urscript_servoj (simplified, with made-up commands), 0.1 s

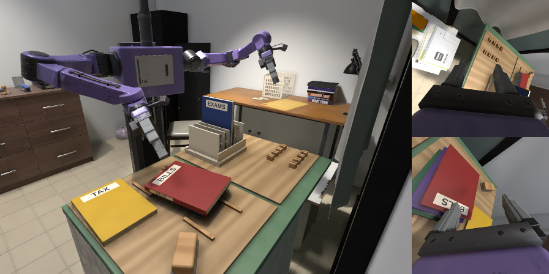R joints 99 55 66 108 9 57 6, 660 -233 157, 87 0 -49, 45 -41 80, 92. L joints 156 91 42 110 65 83 32, 531 428 283, 61 -11 -79, 42 -79 44, 60. Torso joints 704. Base. Camera 1206 -449 433, -75 53 -40, 58 82 0
right: servoj([1.7330, 0.9572, 1.1544, 1.8865, 0.1618, 0.9979, 0.1110])
right: rq_move(6)
left: servoj([2.7234, 1.5830, 0.7344, 1.9235, 1.1416, 1.4430, 0.5576])
left: rq_move(92)
set_torso([0.704])
set_base([0.000, 0.000, 0.0000])

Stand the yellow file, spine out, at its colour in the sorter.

right: servoj([1.6305, 1.1323, 1.1197, 1.8439, -0.1493, 0.6900, 0.1943])
left: servoj([2.7233, 1.5833, 0.7343, 1.9233, 1.1405, 1.4434, 0.5575])
set_base([0.000, 0.000, -0.0003])
